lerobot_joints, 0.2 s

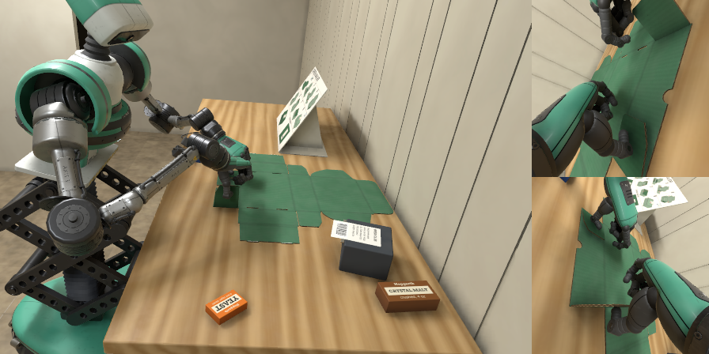R joints 35 50 -29 128 59 -63 -19, 478 -110 49, 28 2 -96, 41 90 15, 29, tips 16 16 107, 16 78 108, 6 43 74, -10 40 66, -22 39 60. L joints 33 39 -43 131 16 -67 16, 483 56 14, 35 5 -94, -73 65 -23, 29, tips 15 -17 107, 16 -78 108, 6 -44 74, -10 -40 66, -21 -39 60. Torso joints 168. Base. Camera 489 -1100 589, 6 90 -44, 100 -2 9
{"right_j1.pos": 34.6, "right_j2.pos": 50.2, "right_j3.pos": -28.6, "right_j4.pos": 127.9, "right_j5.pos": 59.2, "right_j6.pos": -63.3, "right_j7.pos": -19.5, "right_grip.pos": 31, "right_thumb_x.pos": 16.1, "right_thumb_y.pos": 16.2, "right_thumb_z.pos": 106.8, "right_index_x.pos": 15.9, "right_index_y.pos": 78.0, "right_index_z.pos": 107.6, "right_middle_x.pos": 6.0, "right_middle_y.pos": 43.3, "right_middle_z.pos": 74.3, "right_ring_x.pos": -9.9, "right_ring_y.pos": 40.4, "right_ring_z.pos": 66.1, "right_little_x.pos": -21.6, "right_little_y.pos": 39.2, "right_little_z.pos": 59.6, "left_j1.pos": 32.9, "left_j2.pos": 38.9, "left_j3.pos": -43.4, "left_j4.pos": 130.5, "left_j5.pos": 15.8, "left_j6.pos": -66.7, "left_j7.pos": 16.2, "left_grip.pos": 30, "left_thumb_x.pos": 14.9, "left_thumb_y.pos": -16.9, "left_thumb_z.pos": 106.6, "left_index_x.pos": 15.8, "left_index_y.pos": -78.0, "left_index_z.pos": 107.9, "left_middle_x.pos": 6.1, "left_middle_y.pos": -43.8, "left_middle_z.pos": 74.2, "left_ring_x.pos": -9.6, "left_ring_y.pos": -40.1, "left_ring_z.pos": 66.4, "left_little_x.pos": -21.2, "left_little_y.pos": -39.1, "left_little_z.pos": 59.9, "t1.pos": 167.6, "forward.pos": 0.0, "left.pos": 0.0, "turn_left.pos": 0.0}

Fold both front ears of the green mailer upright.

{"right_j1.pos": 33.1, "right_j2.pos": 43.1, "right_j3.pos": -32.2, "right_j4.pos": 130.6, "right_j5.pos": 40.3, "right_j6.pos": -65.3, "right_j7.pos": -5.1, "right_grip.pos": 30, "right_thumb_x.pos": 16.4, "right_thumb_y.pos": 16.3, "right_thumb_z.pos": 106.8, "right_index_x.pos": 15.9, "right_index_y.pos": 78.4, "right_index_z.pos": 107.5, "right_middle_x.pos": 6.0, "right_middle_y.pos": 43.7, "right_middle_z.pos": 73.9, "right_ring_x.pos": -10.0, "right_ring_y.pos": 40.4, "right_ring_z.pos": 66.1, "right_little_x.pos": -21.4, "right_little_y.pos": 39.3, "right_little_z.pos": 59.7, "left_j1.pos": 32.6, "left_j2.pos": 39.1, "left_j3.pos": -43.5, "left_j4.pos": 130.3, "left_j5.pos": 15.7, "left_j6.pos": -66.3, "left_j7.pos": 16.2, "left_grip.pos": 31, "left_thumb_x.pos": 17.3, "left_thumb_y.pos": -15.0, "left_thumb_z.pos": 106.5, "left_index_x.pos": 15.5, "left_index_y.pos": -78.0, "left_index_z.pos": 107.9, "left_middle_x.pos": 6.1, "left_middle_y.pos": -43.8, "left_middle_z.pos": 74.2, "left_ring_x.pos": -9.7, "left_ring_y.pos": -40.1, "left_ring_z.pos": 66.4, "left_little_x.pos": -20.5, "left_little_y.pos": -39.1, "left_little_z.pos": 59.7, "t1.pos": 167.2, "forward.pos": -0.1, "left.pos": -0.1, "turn_left.pos": 0.0}
